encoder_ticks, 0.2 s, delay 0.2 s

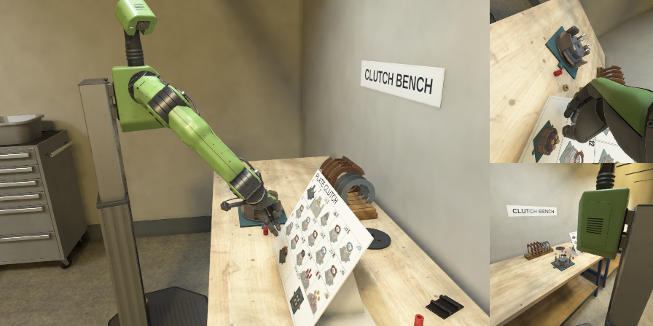R joints -53 93 71 39 26, 367 -578 109, 37 -25 -90, 44 90 -7, 13, tips 15 33 124, 24 60 125, 6 60 125, -10 40 66. Torso joints 831. Base. Camera 0 -1461 646, 29 90 -32, 95 -32 -5
1448,3105,2857,2491,2344,13,15,33,124,24,60,125,6,60,125,-10,40,66,831,0,0,2048

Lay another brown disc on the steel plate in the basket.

1485,3165,2720,2623,2621,13,15,33,124,24,60,126,6,60,125,-10,40,66,831,0,0,2048
